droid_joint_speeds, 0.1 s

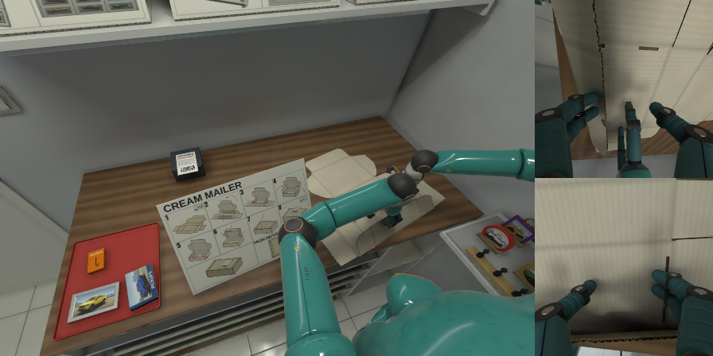R joints 85 74 -86 105 -94 67 -52, 470 -289 860, 8 0 -100, 22 -97 2, 76, tips 0 -47 146, 12 46 147, -12 47 147. L joints 85 7 -62 84 -123 84 101, 426 -195 905, 22 -28 -94, 96 25 15, 70, tips 0 44 145, 12 -43 146, -12 -43 147. Torso joints 468. Base. Camera 105 315 1605, 62 -20 -76, -29 -96 1

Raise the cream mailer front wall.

[0.00, 0.00, 0.00, 0.00, 0.00, 0.00, 0.00, 0.38, 0.000, 0.000, 0.000, 0.000, 0.000, 0.000, 0.000, 0.000, 0.000, 0.04, -0.11, -0.07, 0.32, -0.07, 0.19, 0.32, 0.49, 0.000, 0.000, 0.000, 0.000, 0.000, 0.000, 0.000, 0.000, 0.000, 0.000, 0.000, 0.000, 0.00]
